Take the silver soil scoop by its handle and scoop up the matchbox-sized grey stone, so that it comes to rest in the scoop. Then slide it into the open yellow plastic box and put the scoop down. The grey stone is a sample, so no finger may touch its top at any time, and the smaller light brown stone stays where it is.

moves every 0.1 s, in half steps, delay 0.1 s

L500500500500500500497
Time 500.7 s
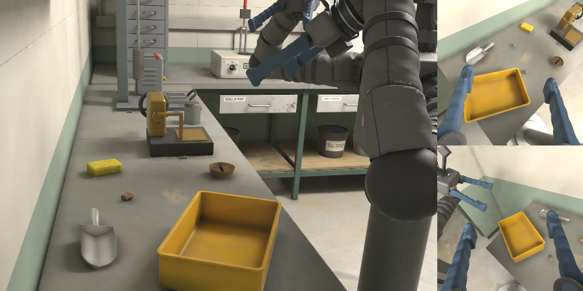C518 R539517538457539419414510550124e543554641 L530536477438564544559501581124e566553389

R493512497503500499500 L490508505498502499500
R479530494510502497494 L473522509495504496492
R459556489517504494500 L448542519491508495500
R440578484524506492495 L426558526488510493494
R430594482529508490500 L413570532486512491500
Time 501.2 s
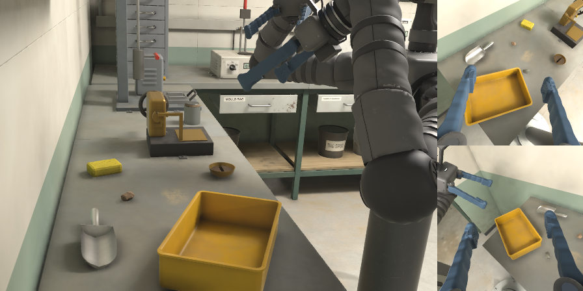C518 R535523536457544422415509552114e544555641 L524540479440567544561502579112e564555390

R424602480531510490496 L404576535485514490494
R422606480534510489500 L402580534483514489500
R422608480534508489495e481496476 L401580536482514491494e454524543
R423610482534508489500e479496471 L402580534482514491500
R427612484534510489494e476494466 L402580534482514491493
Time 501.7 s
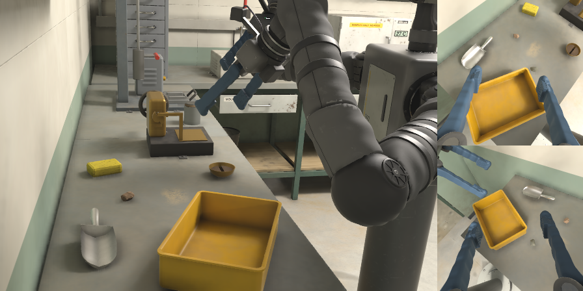C518 R519545532457565437419503558104e542554639 L505556486450577541569506572098e557559397

R432614488536510488500e475488463 L402582534482516491500
R438618490539510487494e473486458 L403584532482516491493
R445620494541510487500 L403586530479516492500
R454624498542512486495 L404588528479516492492
R466624505542512486500 L407588527477516494500
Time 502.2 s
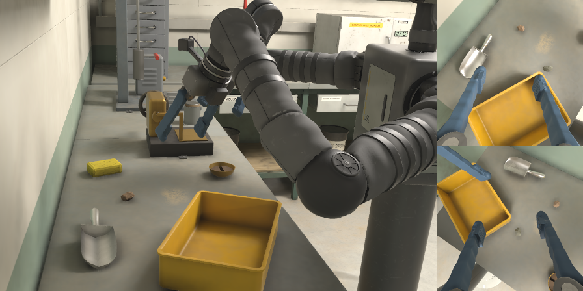C518 R505569530461583460422493563089e537553631 L484574493461585535578510562080e547562408

R477622511542512486494 L407590525477518494492
R490620515542510486500 L411594522475520493500
R499618519542510484494 L414598519475520493491
R507618522542512484500e479502443 L417600516472520494500
R508618524542512484496e477496440 L419602512470522495492
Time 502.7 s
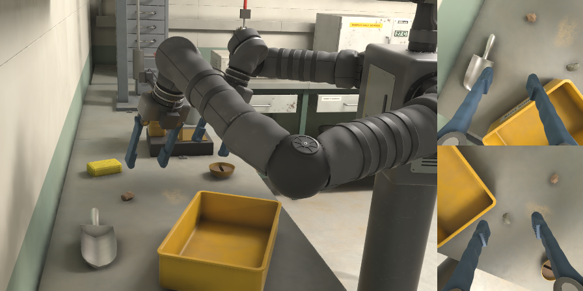C518 R502595532469595490426482565076e532550621 L465594498472593524586514549060e537562422

R506618524540510485500e480496439 L419602512470522495500
R497616520535510485500 L416600514472522496497
R486600514528506489500 L415594517475518497500
R478576507 L411584520481512499500
R478546501e496512482 L418564521489506500500
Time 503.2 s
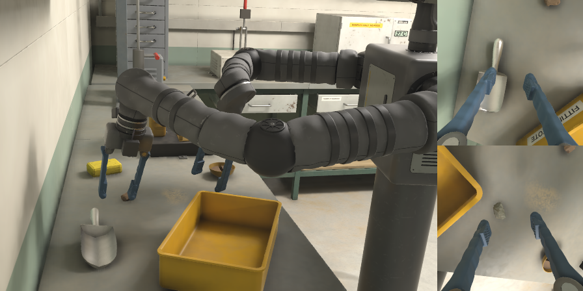C518 R501619536479596517428473564072e528551608 L448615500479597509593517532050e529561442

R487522500 L431544519
L453526512
hold
hold
L497500501499500502500
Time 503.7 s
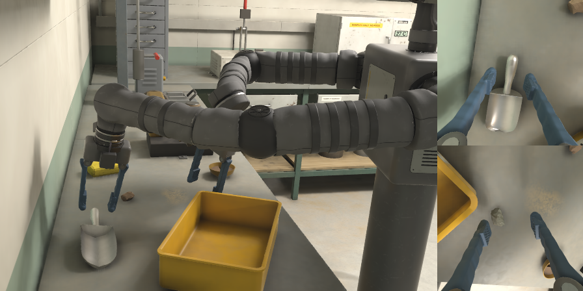C518 R499623536480596519428472564072e527552606 L437623503479598506594518530050e526561463

hold
hold
L500518496500502500487
L496534492500502500484
L495552490
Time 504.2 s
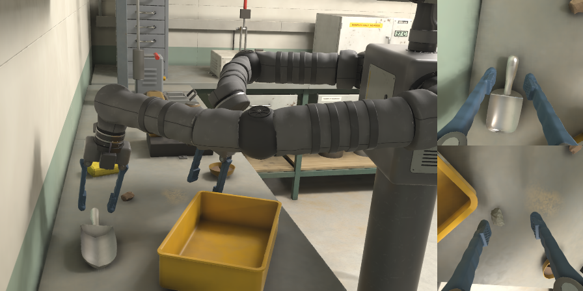C518 R499623536479596518428472564072e527552606 L437624503479598506594519529049e526561463

L493554495
L493546497
L494534500
L494522498
L496518499
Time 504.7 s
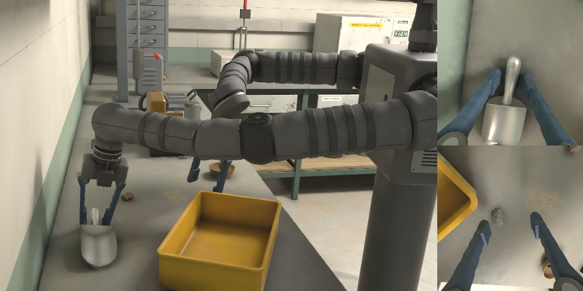C518 R499623536479596518428472564072e527552606 L435634502479598506594519529034e527565467

hold
hold
hold
L499502502
L499496504
L499496504501500503482
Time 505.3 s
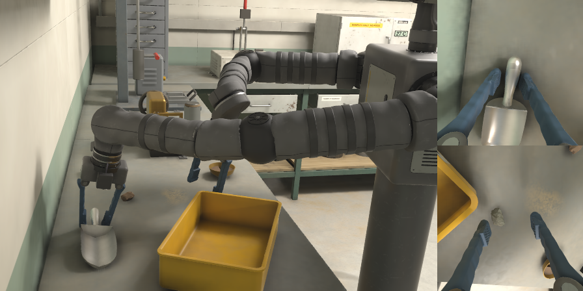C518 R499623536479596518428472564072e527552606 L435635502479598506594518529034e527565468

hold
L500498500
L500500500500500500500
hold
hold
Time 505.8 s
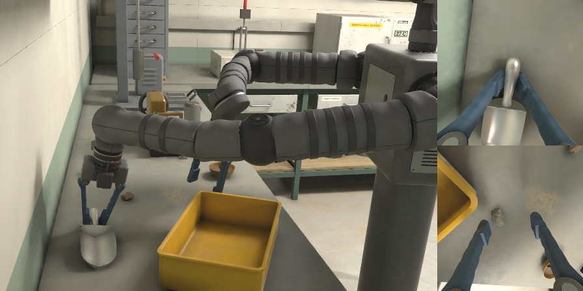C518 R499623536479596518428472564072e527552606 L435634502478597506594519529016e527566467

R501508498 L501488498
R501522496 L502470494
R501536496 L505448487e497486467
R498542499 L506432479
R497542501e501512498 L507428475
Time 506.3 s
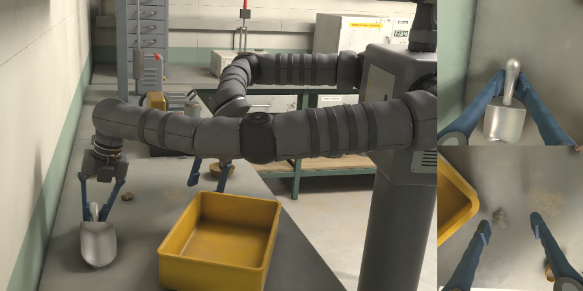C518 R499628536479596518428472564072e527555605 L436628501478597506594519529017e526564462

R497536503e501504498 L507436475
R494526504e499498502 L506456483500500500492
R489514511 L504476489500500500492
R486506516 L501490496500500500492
R482502519500504500500 L501498498
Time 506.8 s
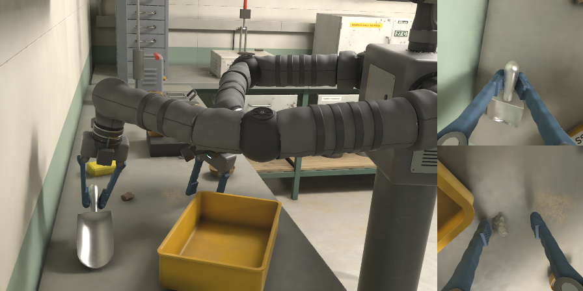C518 R498633537479596518428472564072e527556605 L437619497478597506594520529016e526560457

R482500519500510500500 L500500500
R482500521500514500500 L500500500500500500493
R481500523500516500500 L500500500500500500493
R480500525500516500500 L500500500500500500493
R479500527500516500500 L502496501501496498500
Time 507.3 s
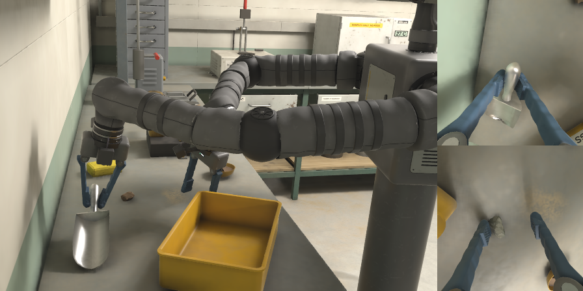C518 R494633541481596520433473569072e528556607 L437619497478597506594520529014e526560456

R481500527500516500500 L502488501504490500500
R485500524500514500500 L504474501509478499500
R486500520500514500500 L506462502511470500500
R489500517499510502500 L507454503513462499500
R491500514499508502500 L509452505515458499500
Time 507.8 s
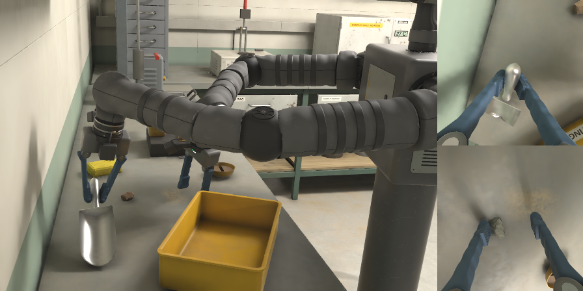C518 R491633546484596522441473576072e528556610 L437614497477597508589517541012e526559455

R495500507 L510456502515456501495e503484469
R501498498 L508462501512454502495
R505498491502492501500 L508468501509454503495
R509498486504478501500 L508476501507454503500e503488480
R508498484506464502500 L508482501505454504500e502488484
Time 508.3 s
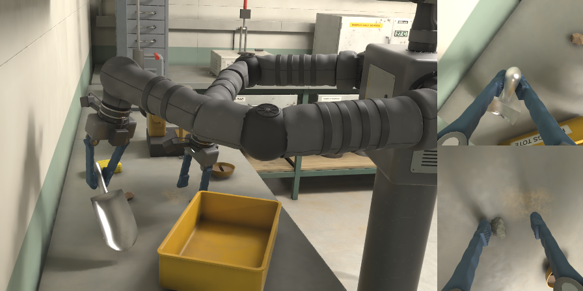C518 R490633547483596522442472577072e528556610 L439606498473596509571513569010e527557449

R507498486505456504500 L508486501502454505500e500486487
R506498489503452503500 L508486501502452505500e502482490
R505498493503452503500 L508486501502452505500e500478494
R502498494502452505500 L508488501503452503500e499472497
R501498496502452505500 L511492500503454503500e499476502
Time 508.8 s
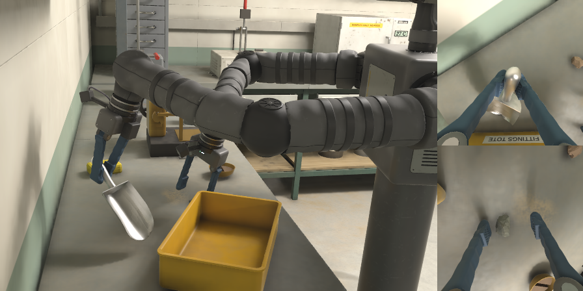C518 R492632544474595518421469553072e529554611 L441603498467594501542513590010e527554446

R499498497502452505500 L511492500504454501500e497476507
R499498497502452505500 L511496500502454501500e498476512
R499498497500454504500 L511496500502452501500e496476518
R501498498500454504500 L511500498500452500500
R501498498500454504500 L511502498501452498500
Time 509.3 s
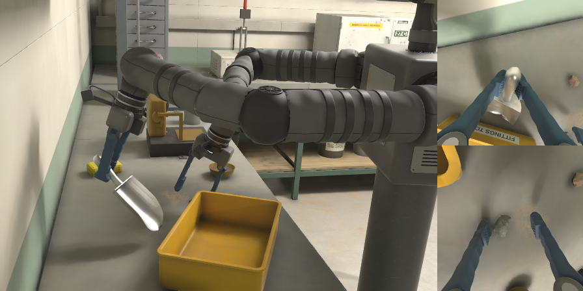C518 R492632543466594509409465523072e530552617 L443602498467594492509512599010e527549447

R501498496500452504500 L512504496501452496500e496482528
R499498497501452503500 L514506497500452496500e497480531
R499500497499452502500 L516508497500454496500e496484533
R499500497500452500500 L514510497500454494500
R499500497498452499500 L515514499501454492500
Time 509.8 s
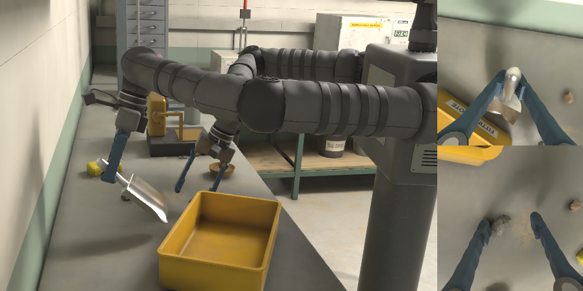C518 R492632543463593495408462487072e534551625 L446603497474595481472511595010e526545455

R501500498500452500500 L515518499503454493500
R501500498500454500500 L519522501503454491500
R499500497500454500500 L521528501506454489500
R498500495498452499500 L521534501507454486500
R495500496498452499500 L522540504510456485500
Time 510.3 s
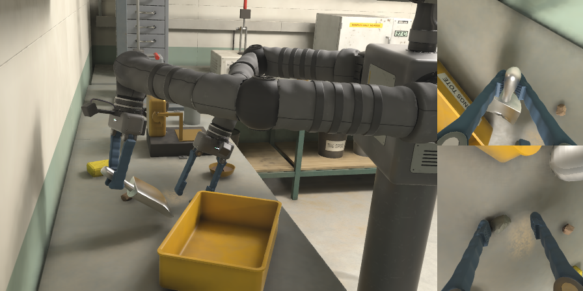C518 R492632542466593484416463460072e536551630 L449608497487597478445511583010e525546461

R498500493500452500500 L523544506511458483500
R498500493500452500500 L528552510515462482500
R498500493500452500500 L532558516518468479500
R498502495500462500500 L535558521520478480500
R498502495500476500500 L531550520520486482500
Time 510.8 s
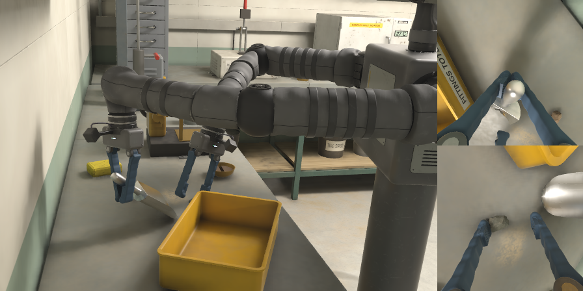C518 R491632541474593473435463433072e538551633 L455618499505599487426513566000e525552468

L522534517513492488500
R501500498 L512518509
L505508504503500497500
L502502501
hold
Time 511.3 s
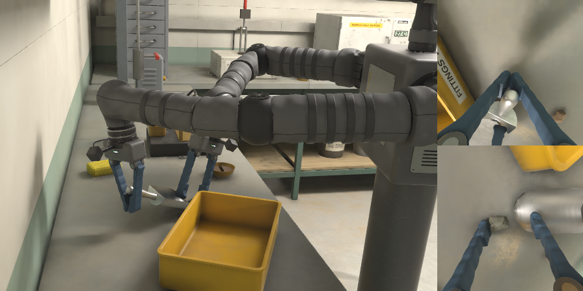C518 R491632541476593471440463429072e538551634 L459624502513599495424513563000e525556469

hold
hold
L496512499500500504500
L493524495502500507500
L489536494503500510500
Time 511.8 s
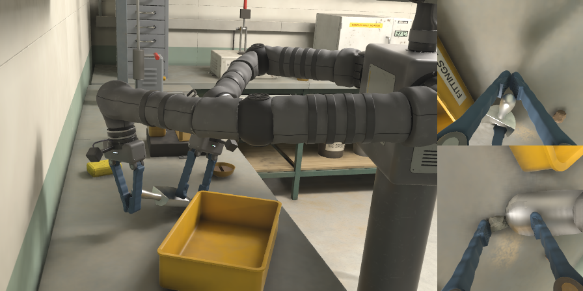C518 R491632541476593471440463429072e538551634 L458625502512599495424512563000e525556469

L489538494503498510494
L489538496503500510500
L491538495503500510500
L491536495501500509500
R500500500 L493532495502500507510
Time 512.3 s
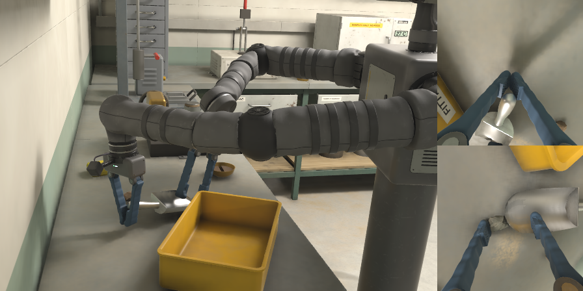C518 R491632541476593471440463429072e538551634 L456634500505600497423506563000e526563462

L494520498500500504503
L496508499501500503510
L498498499
L500494500500500500523
hold
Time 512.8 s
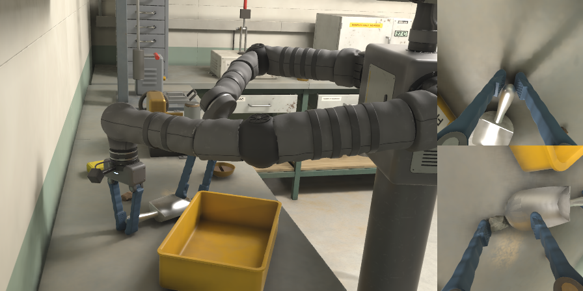C518 R491632541476593471440463429072e538551634 L455636500502600497423504563013e527564461

L500498500500500500500
hold
L500500500
L506500507506502500500
L512500515513506499500
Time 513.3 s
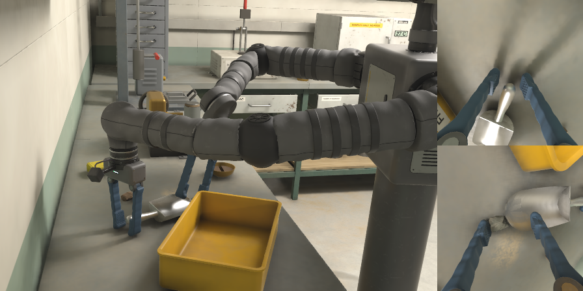C518 R491632541476593471440463429072e538551634 L456635500502600498423503564038e527564461

L519498524522510498500
L525496531529514496500
L528494534534516495500
L529494532534516495500
L524494528529512496500
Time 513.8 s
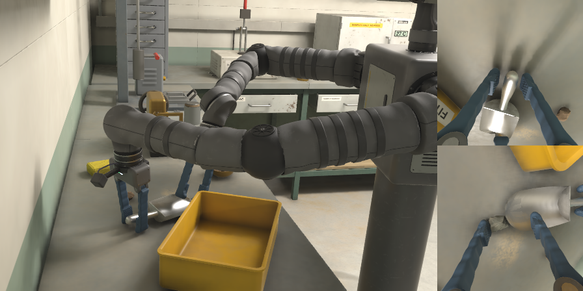C518 R491632541476593471440463429072e538551634 L460635506505598517429492570038e528568452

L518494521522510498500
L510496512
L506498507507502498500
hold
L500500500
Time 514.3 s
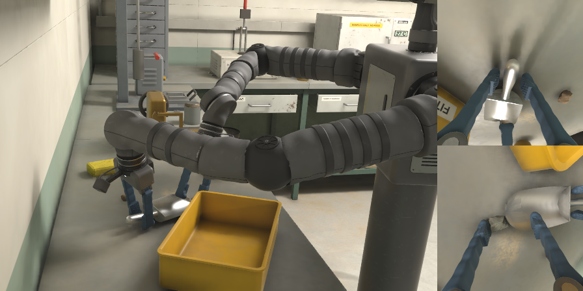C518 R491632541476593471440463429072e538551634 L463634509507596526432486572038e529571449

hold
hold
L503504499499502497484
L503508497499504497462
hold
hold
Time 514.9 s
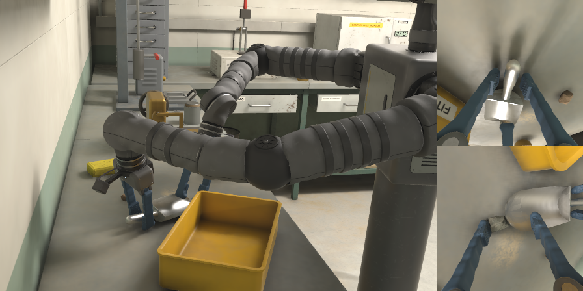C518 R491632541476593471440463429072e538551634 L463634509509596526432486572033e529571449

hold
hold
hold
L498488493496496505500
L497474484489492511500e503498474
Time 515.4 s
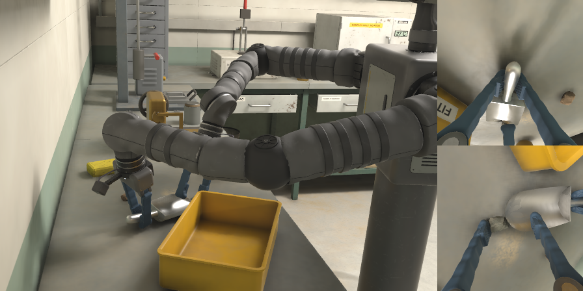C518 R491632541476593471440463429072e538551634 L463635509509596526433487573012e529571449

L497458480483484517500
L499452480480480518500
L499458487481482516500
L499466491485486512500
L500480496491490507500
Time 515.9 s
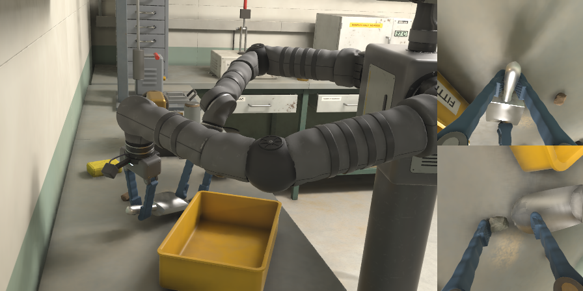C518 R491632541476593471440463429072e538551634 L463628505496599516427487567012e530569443

hold
hold
hold
hold
L503506503501502498500
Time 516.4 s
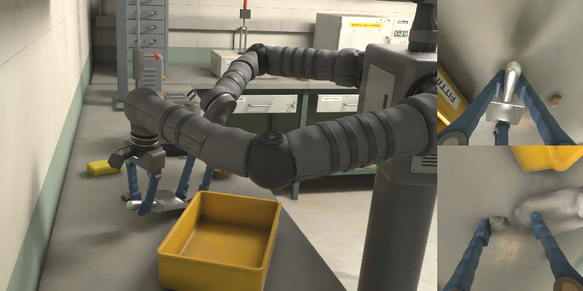C518 R491632541476593471440463429072e538551634 L463625505492599511425487564012e530567442

L504514506
L504514506
L503508503500502500500
hold
hold
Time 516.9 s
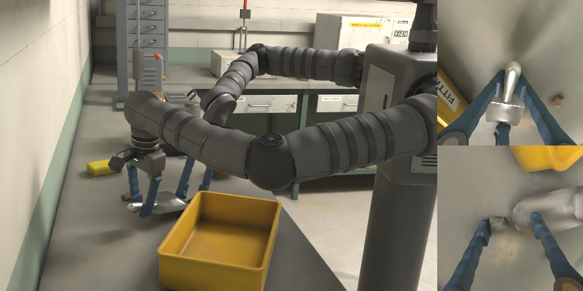C518 R491632541476593471440463429072e538551634 L463627506493599512425487565012e530568443

hold
hold
L503500503
L504500506
L505500508
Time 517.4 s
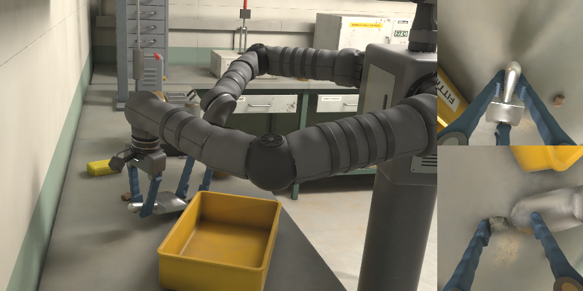C518 R491632541476593471440463429072e538551634 L464627506493599512426487566012e530568443

L507500509
L507500509
L507500509
L507500509
L509500510
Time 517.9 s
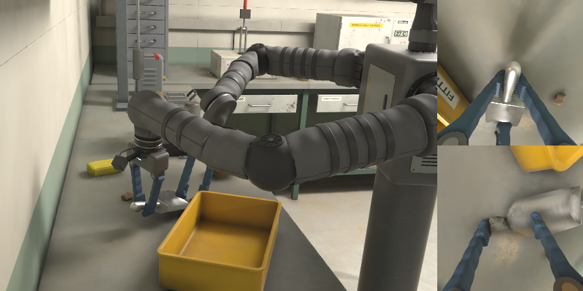C518 R491632541476593471440463429072e538551634 L465627507493599511426487566012e530568443

L498500499
hold
hold
hold
hold
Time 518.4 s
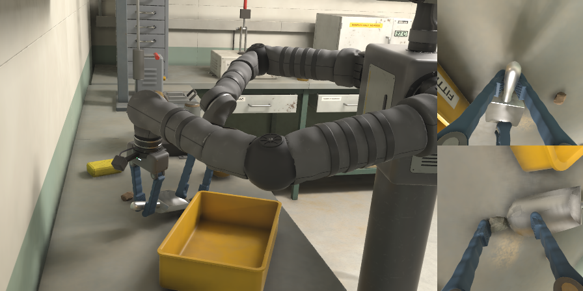C518 R491632541476593472440463429072e538550634 L465627507493599512426487566012e530568443

hold
R497502497500498500500
R496502492500496500500
hold
hold
hold
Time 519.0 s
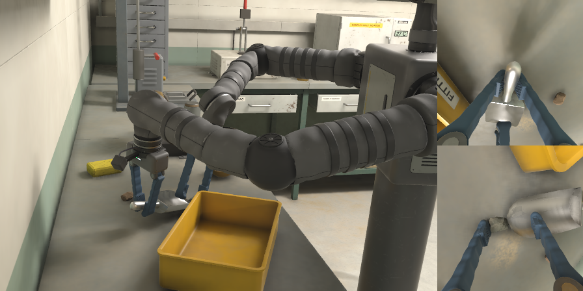C518 R491632540477593471441463428073e538551633 L464627507493599511426487566012e530568443

R497500497
hold
hold
R498496499488500508500
R498492499479500518500
R499486502472500524500
